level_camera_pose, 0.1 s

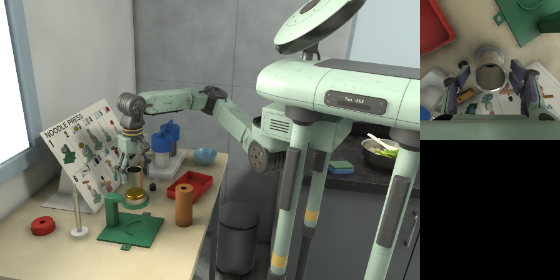R -231 544 1008, 0 100 0, -73 0 -68, 80. Base. Camera 644, 2 37 93, 100 -4 0
R442636502500600500427500432080 B500500500

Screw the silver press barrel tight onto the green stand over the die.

R442636502500600500427500432045
